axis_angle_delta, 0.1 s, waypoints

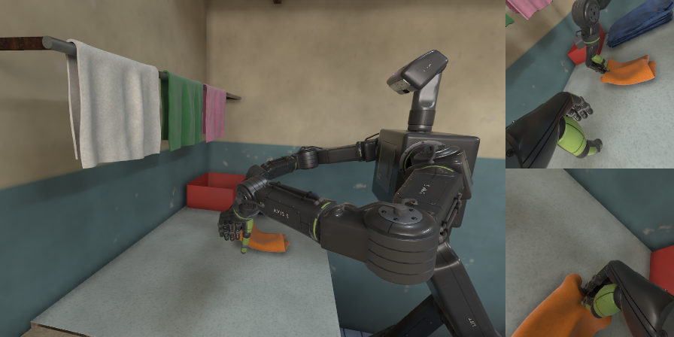R 571 -26 50, -26 -1 -96, 96 4 -26, 3, tips 15 33 125, 22 51 126, 4 51 127, -13 47 122, -28 49 110. L 506 228 132, 5 -7 -100, -61 79 -9, 49, tips 14 -15 125, 21 -79 125, 4 -79 125, -13 -80 121, -28 -82 109. Base. Camera 325 858 487, 23 -95 -21, -97 -24 4

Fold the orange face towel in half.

right position: 1.5 0.0 -1.2; rotation: 0.19 -0.97 -0.15 0.3; gripper: 0.1; thumb: 0.5 3.9 -1.9; index: -0.3 -2.3 -1.2; middle: 0.1 -1.4 -0.9; ring: 0.0 0.0 0.0; little: 0.0 0.0 0.0
left position: 0.0 0.0 0.0; gripper: 4.9; thumb: 0.0 0.0 0.0; index: 0.0 0.0 0.0; middle: 0.0 -0.1 0.0; ring: 0.0 0.0 0.0; little: 0.0 0.1 0.0
base: 0.0 0.0 0.0
